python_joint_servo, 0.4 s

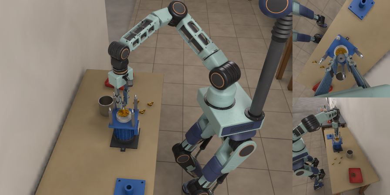R joints 63 56 88 103 -57 81 -86, 491 -71 256, -1 -1 -100, 85 53 -1, 27. Torso joints 357. Base. Camera 649 969 1212, -19 -72 -66, -97 25 0
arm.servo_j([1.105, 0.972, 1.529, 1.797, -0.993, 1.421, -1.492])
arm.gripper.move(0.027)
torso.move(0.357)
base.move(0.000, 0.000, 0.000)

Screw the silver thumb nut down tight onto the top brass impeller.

arm.servo_j([1.105, 0.980, 1.515, 1.809, -1.005, 1.404, -1.489])
arm.gripper.move(0.012)
